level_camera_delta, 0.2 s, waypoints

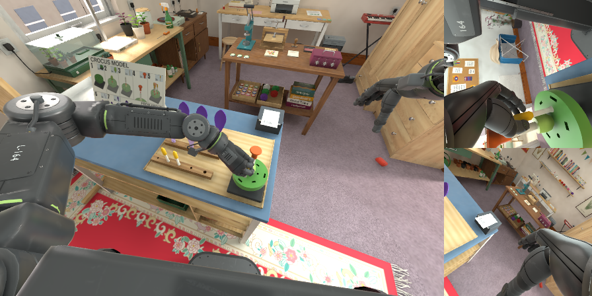R 357 257 307, 0 100 0, 12 0 99, 81, tips 13 -10 103, 18 89 104, 3 90 105, -11 90 102, -24 88 86. L 75 424 260, 61 73 32, -45 -2 89, 13, tips 12 -24 105, 20 -49 106, 5 -51 106, -8 -35 52, -18 -33 47. Base. Head 7 52. Camera 589, 0 79 62, 100 0 0

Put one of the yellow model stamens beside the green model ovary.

R500500500 L499498499500500500508t500504500i500493500m500494500r500500501l500500501 B500500500
